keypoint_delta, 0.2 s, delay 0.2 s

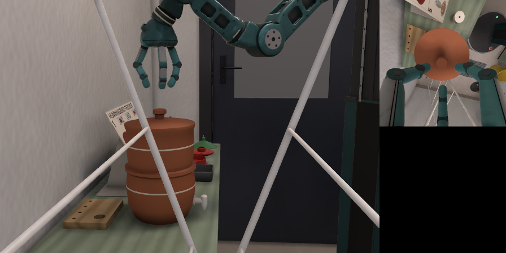R -79 56 1024, 1 100 0, 96 -1 -29, 55, tips 0 -36 152, 31 18 152, -31 18 152. Base. Camera 418, 0 17 99, 100 1 0

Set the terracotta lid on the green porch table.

R500530498504501499494501502t500502500i499499500m501499500 B500500500
